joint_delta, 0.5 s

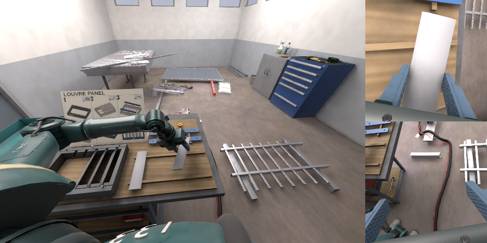R joints -7 55 51 123 -81 100 -19, 348 -391 289, 53 48 -70, 64 -77 -5, 110. L joints 64 55 -75 118 -112 64 75, 452 147 106, 30 -34 -89, 15 -91 40, 47. Torso joints 457. Base. Camera 111 28 539, 75 25 -61, 32 -95 0

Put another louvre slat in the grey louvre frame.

L423647583411887371031491 B500500500
